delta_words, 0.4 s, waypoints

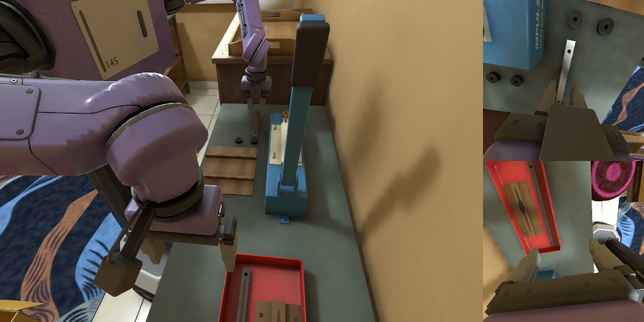R -81 328 170, 0 100 0, -99 0 12, 94. L 34 472 776, 0 100 0, -99 0 12, 30. Base. Camera 524, -3 67 74, 100 4 0

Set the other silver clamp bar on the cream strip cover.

R right 0 L right 1 down 38 near 1 tipaway 0 B500500500
